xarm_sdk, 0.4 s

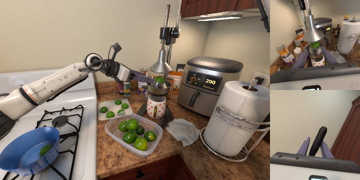R 732 -164 1608, 91 32 26, 23 -92 33, 44. L 666 -62 1170, 41 -82 -39, -89 -45 0, 64. Base. Head 0 29. Camera 161 0 1378, 88 0 -48, 0 -100 0
right.set_servo_cartesian([731.6, -163.5, 1608.2, 51.8, -65.4, 145.0])
right.set_gripper_position(295)
left.set_servo_cartesian([665.9, -62.5, 1169.9, -180.0, -66.9, -63.4])
left.set_gripper_position(424)
base.move(0.0, 0.0, 0.0)
head.move(-0.3, 28.5)

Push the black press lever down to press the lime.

right.set_servo_cartesian([777.5, -197.0, 1609.1, 31.4, -68.9, 163.2])
right.set_gripper_position(293)
left.set_servo_cartesian([695.9, -122.0, 1159.1, -180.0, -66.9, -63.4])
base.move(-0.2, -0.1, 0.0)
